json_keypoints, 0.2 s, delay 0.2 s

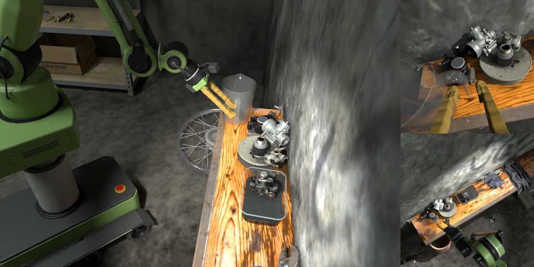R 574 -426 100, 53 -46 -71, -71 -71 -7, 32. Camera -10 -1048 691, 46 62 -63, 81 -59 0
{"arm": {"points": [510.3, -370.6, 185.1, 592.2, -407.7, 101.5, 555.5, -444.5, 98.1]}}

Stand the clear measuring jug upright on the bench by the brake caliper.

{"arm": {"points": [474.7, -338.9, 231.6, 556.7, -376.2, 148.1, 520.0, -412.9, 144.7]}}
